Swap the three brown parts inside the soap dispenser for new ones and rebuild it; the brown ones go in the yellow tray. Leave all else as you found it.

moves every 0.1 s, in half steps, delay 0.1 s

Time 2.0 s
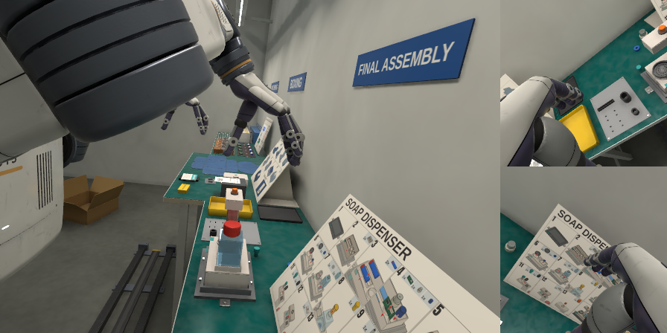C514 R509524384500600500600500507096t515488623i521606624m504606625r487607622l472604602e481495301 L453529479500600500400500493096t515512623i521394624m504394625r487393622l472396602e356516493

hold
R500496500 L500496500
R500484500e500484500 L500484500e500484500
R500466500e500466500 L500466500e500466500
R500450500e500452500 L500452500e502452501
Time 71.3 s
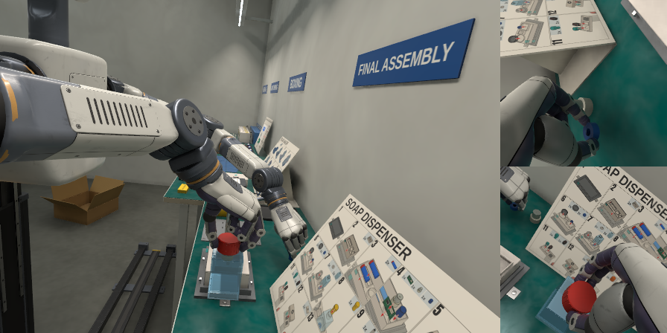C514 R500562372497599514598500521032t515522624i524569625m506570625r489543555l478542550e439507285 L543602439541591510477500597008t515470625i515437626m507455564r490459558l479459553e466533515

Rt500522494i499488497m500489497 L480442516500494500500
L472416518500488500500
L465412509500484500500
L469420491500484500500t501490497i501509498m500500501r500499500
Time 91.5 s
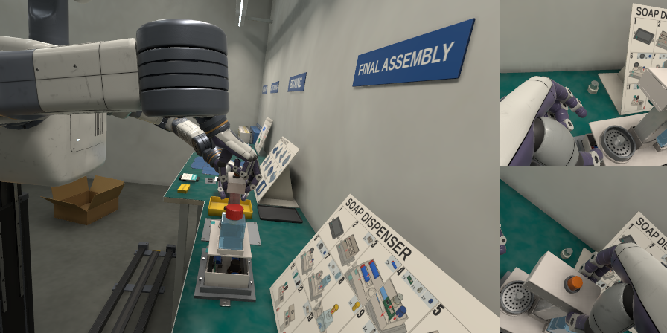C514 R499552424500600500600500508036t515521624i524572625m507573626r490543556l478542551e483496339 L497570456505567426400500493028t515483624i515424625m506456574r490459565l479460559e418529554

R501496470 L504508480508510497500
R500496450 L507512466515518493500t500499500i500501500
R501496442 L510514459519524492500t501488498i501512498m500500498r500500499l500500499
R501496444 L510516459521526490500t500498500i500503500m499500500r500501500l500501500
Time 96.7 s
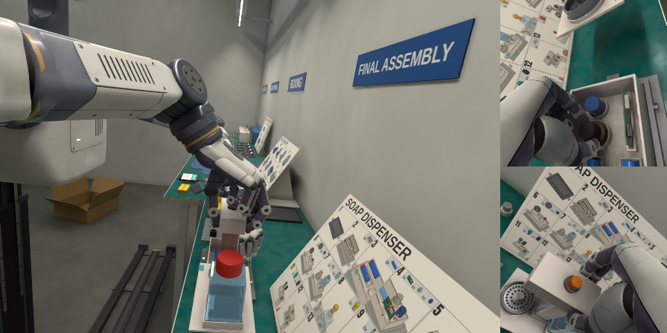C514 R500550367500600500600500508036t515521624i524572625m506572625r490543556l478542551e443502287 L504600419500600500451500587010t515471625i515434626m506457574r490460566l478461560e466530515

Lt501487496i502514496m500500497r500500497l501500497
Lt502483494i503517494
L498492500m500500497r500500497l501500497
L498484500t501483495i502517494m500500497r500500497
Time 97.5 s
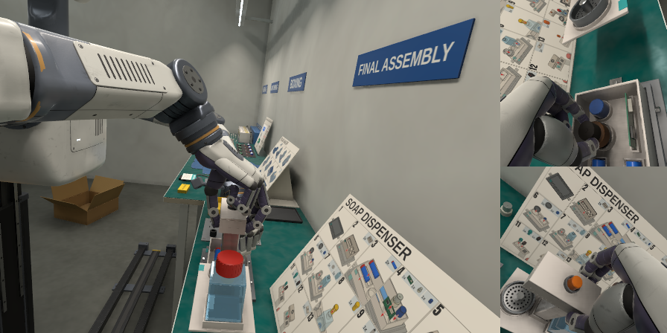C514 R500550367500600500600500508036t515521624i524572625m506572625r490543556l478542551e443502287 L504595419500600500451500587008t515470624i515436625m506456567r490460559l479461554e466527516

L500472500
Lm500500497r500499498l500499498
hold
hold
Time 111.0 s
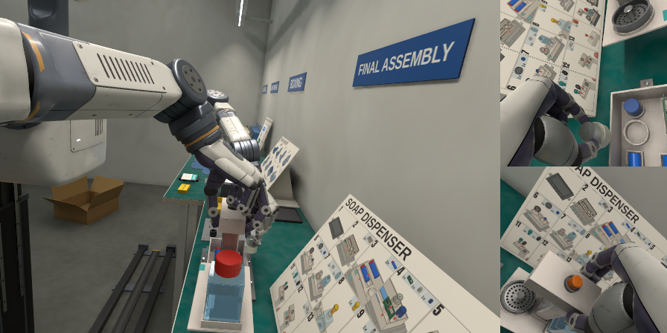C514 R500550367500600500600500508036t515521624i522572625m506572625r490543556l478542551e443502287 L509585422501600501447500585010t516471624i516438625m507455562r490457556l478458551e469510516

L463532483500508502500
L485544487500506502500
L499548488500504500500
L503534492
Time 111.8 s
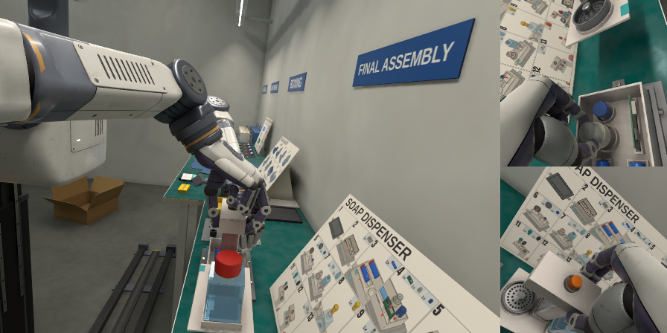C514 R500550367500600500600500508036t515521624i522572625m506572625r490543556l478542551e443502287 L504595419500600501451500587010t516471624i516438625m507455562r490457556l478458551e470516513

hold
hold
Rt502530490i499484496
hold
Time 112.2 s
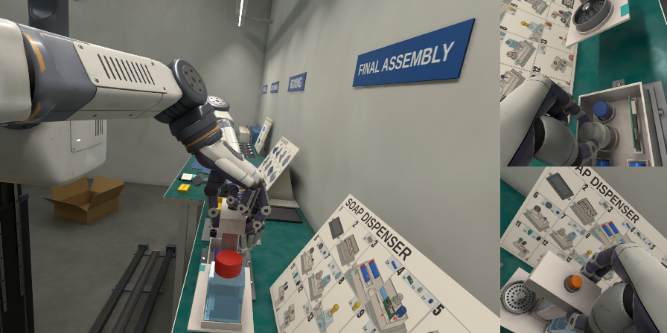C514 R500550367500600500600500508036t515521624i523572625m506572625r490543556l478542551e443502287 L504595419500600501451500587010t516471624i516438625m507455562r490457556l478458551e470516513

hold
Rt502531490
hold
L500510500
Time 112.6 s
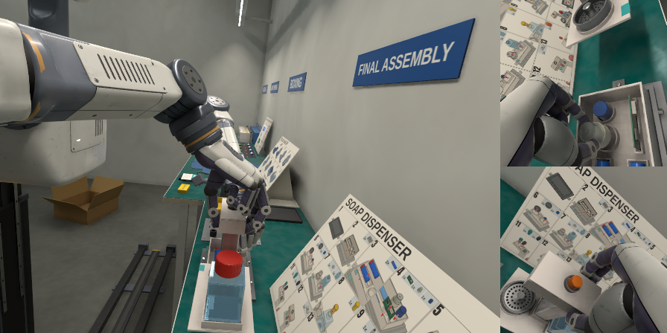C514 R500550367500600500600500508036t515521624i523572625m506572625r490543556l478542551e443502287 L505595419500600501451500587010t516471624i516438625m507455562r490457556l478458551e470516513

L498520500
Rt502531490 L498524500
L500520500
L500516500
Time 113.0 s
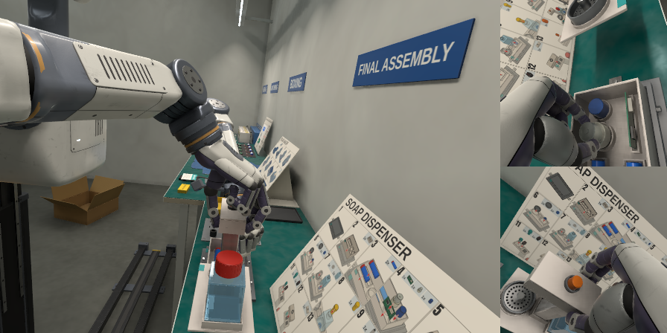C514 R500550367500600500600500508036t515522624i523572625m506572625r490543556l478542551e443502287 L504598418500600501451500587010t516471624i516438625m507455562r490457556l478458551e470519512

L500516500
L500510500
hold
hold
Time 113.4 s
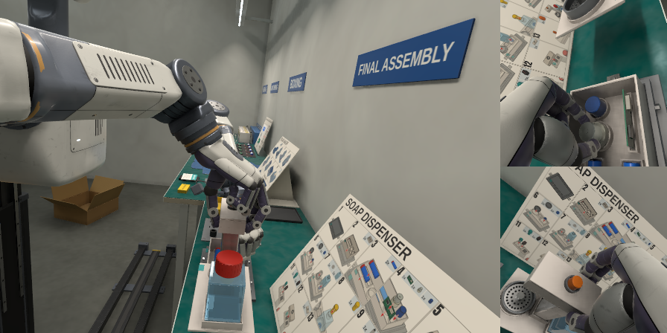C514 R500550367500600500600500508036t515522624i523572625m506572625r490543556l478542551e443502287 L504600418500600501451500587010t516471624i516438625m507455562r490457556l478458551e470520512

hold
L500504502t501490498i501509498
L498504504t500499500i500501500
Lt500502500i500498500
Lt500501500i500500499
L500494502t500502500i500499500
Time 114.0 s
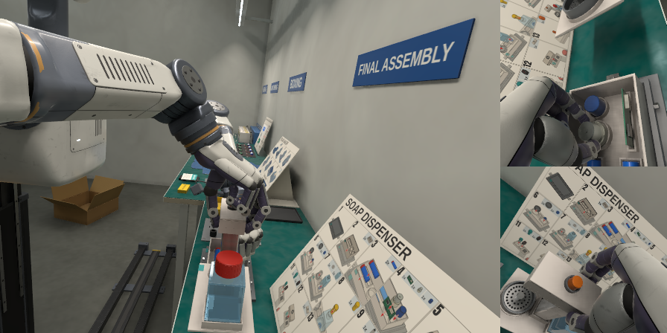C514 R500550367500600500600500508036t515522624i523572625m506572625r490543556l478542551e443502287 L504601419500600501451500587013t516473624i515435625m507455562r490457556l478458551e470520512

L500480502t500504500i500497500
L500466500t500508500i500490500m500501505r500502503l500501501e502472502
L498464500t500506500m500502507r500502506l501502505
L498476500i500495500m500502507r500502506l501501504
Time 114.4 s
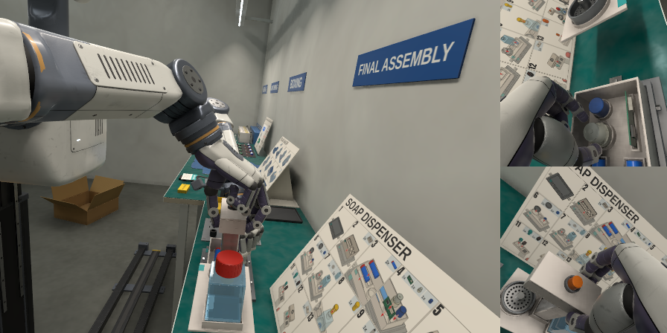C514 R500550367500600500600500508036t515522624i523572625m506572625r490543556l478542551e443502287 L504595419501600501451500587023t516479624i515427625m507456567r490459559l478460553e470516513

L500490500m499500506r500500503l501502504
L500498500m499500505r500500502l500501504
Lr500500502l500501504
Lr500500502l500500502
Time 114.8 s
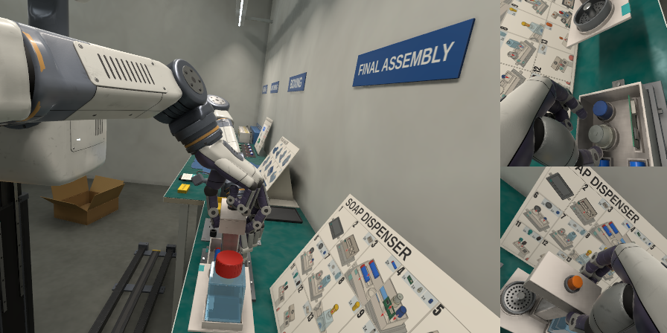C514 R500550367500600500600500508036t515522624i523572625m506572625r490543556l478542551e443502287 L504594419500600501451500587024t515480624i515426625m506457574r490460563l478461558e470515513

Lr500500502l501500501
Lr500500502
hold
hold
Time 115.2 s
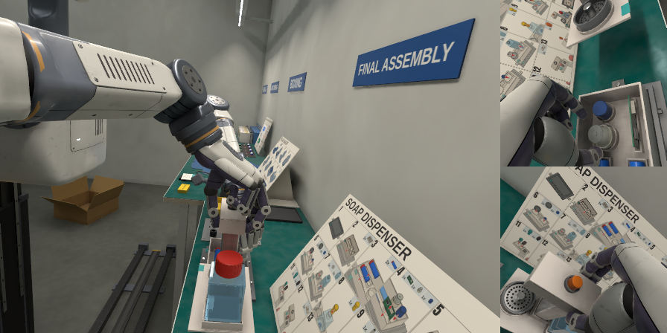C514 R500550367500600500600500508036t515522624i523572625m506572625r490543556l478542551e443502287 L504594419500600501451500587024t515481624i515426625m506457574r490460566l479461559e470515513

hold
L500480502498498500500t500502500i500498500
L499462508498496502500
L496460520494490503500
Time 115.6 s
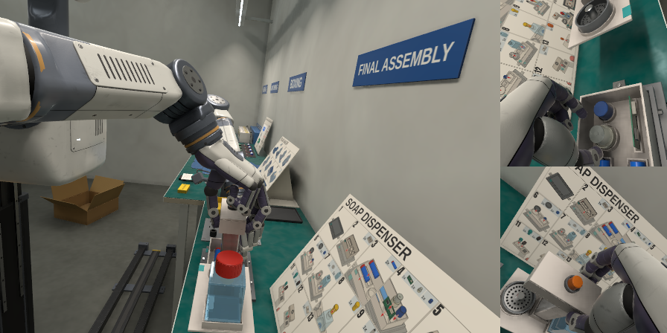C514 R500550367500600500600500508036t515522624i523572625m506572625r490543556l478542551e443502287 L504591419500600500450500587026t515482624i516424625m506457574r490460566l479461559e469514515

R499498506 L495470532487484507500
R499502530 L492480539481476508500
R499506560498500500500 L494482542479472510500
R498510588 L494486542479472512500
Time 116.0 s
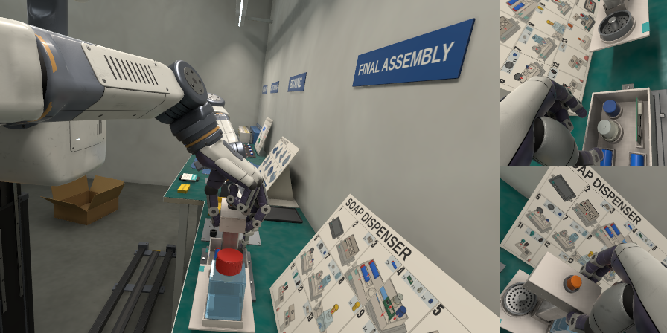C514 R500551372500600500600500508036t514522624i523572625m506572625r490543556l478542551e448501291 L503586426496599489438506578027t515482624i516424625m506457574r490460566l479461559e463515525

R497510602498502500500 L494486540479472512500
R497510598498502500500 L493486537477470512500
R496508586498502500500e575486581 L493486536477468512500
R496506568 L493486534477470512500e456512540
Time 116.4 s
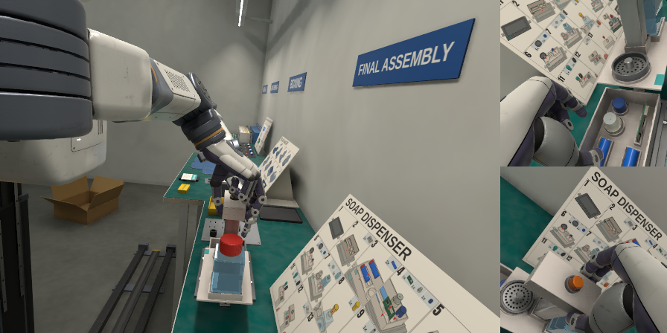C514 R500553393500600498600500506036t514522624i523572625m506572625r490543556l478542551e466499306 L501583434491595470421511560027t515482624i516424625m506457574r490460566l479461559e454518534

R499504560498500500500 L493486532479470512500e454514540
R498508570 L493486534479470512500e452514538
R498510588498502500500 L493490534477470512500
R497512602498502500500 L495488536477470512500
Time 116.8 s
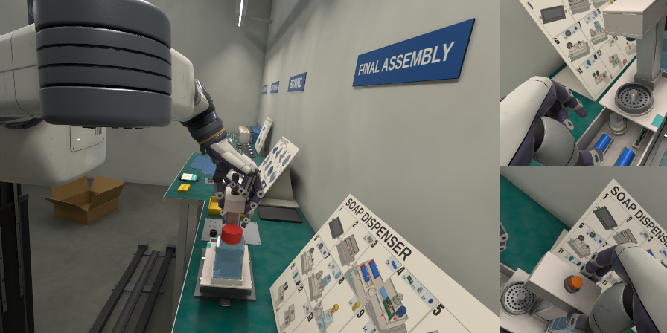C514 R499555405500600497600500506036t514522624i523572625m506572625r490543556l478542551e476498322 L500580439491590456411512543027t515482624i516424625m506457574r490460566l479461559e444521542

R497514604 L493488536477470512500
R496514590498500500500 L493488536477470512500
R496512566 L491488533479470510500
R499506536 L491486533479470512500
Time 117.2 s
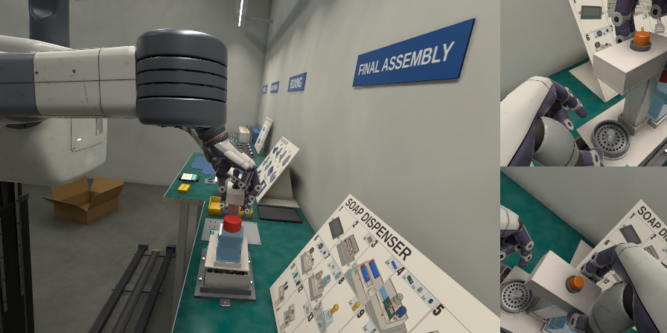C514 R499558423500600496600501505036t514522624i523572625m506573625r490543556l478542551e484499341 L499577445495581441403510522027t515482624i516424625m506457574r490460566l479461559e434525548

L489484535479470512500
L491484537477470512500
L491484539479472510500
L491486537483478509500
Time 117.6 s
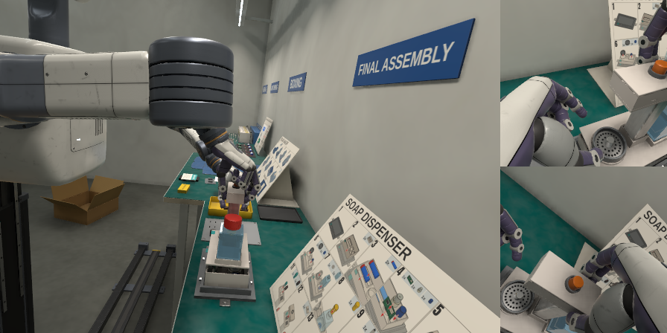C514 R499559425500600496600500505036t514522624i523572625m506573625r490543556l478542551e484499343 L498574452502571430400503500027t515482624i516424625m506457574r490460566l479461559e424527552

L491488531487484507500
L494492518494490503500
hold
hold
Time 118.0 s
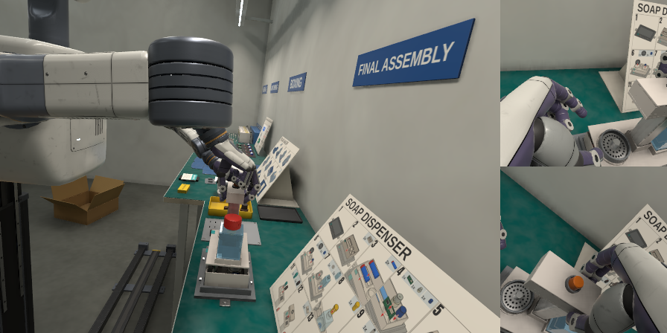C514 R499559425500600496600500505036t514522624i523572625m506573625r490543556l478542551e484499343 L497572456506567426400500492027t515482624i516424625m506457574r490460566l479461559e419526554

hold
hold
hold
hold
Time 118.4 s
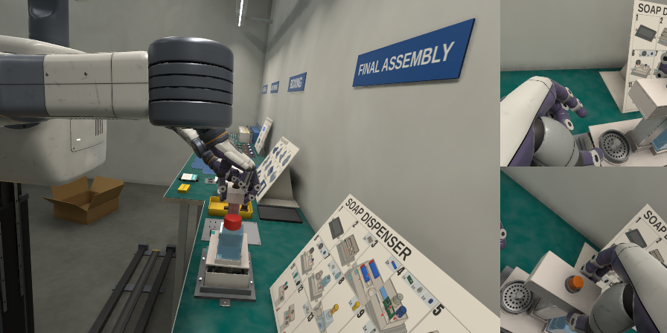C514 R499559425500600496600500505036t514522624i523572625m506573625r490543556l478542551e484499343 L497572456506567426400500492027t515482624i516424625m506457574r490460566l479461559e419526554

R498506500496498498500 L502508476490500499500
R496512500494496497500 L504514450480500498500
R496510502 L504520428474500498500
L505522422474500498500
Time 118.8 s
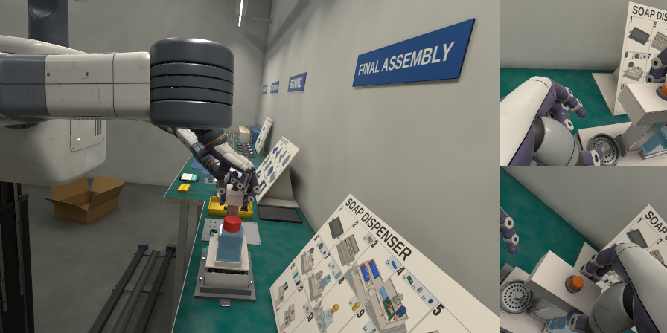C514 R499560425501600494600500507036t514522624i523572625m506573625r490543556l478542551e485500344 L497574448506559419400500492027t515482624i516424625m506457574r490460566l479461559e422534551

R500498500 L505522424474500498500
L504520430478500498500e518576457
L503518440484498499500e515562461
L502516450488500499500e513552465
